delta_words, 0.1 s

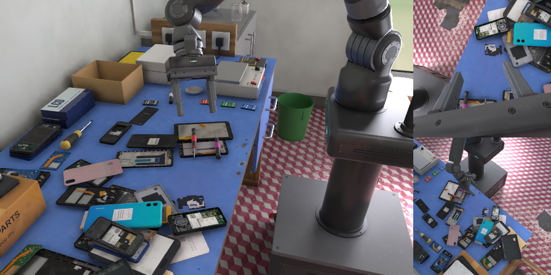R -23 383 708, 14 82 -55, -93 -8 -36, 68. Camera 582, 0 55 84, 100 0 0

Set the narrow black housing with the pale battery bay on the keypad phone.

R left 42 down 20 away 32 cw 6 tipright 2
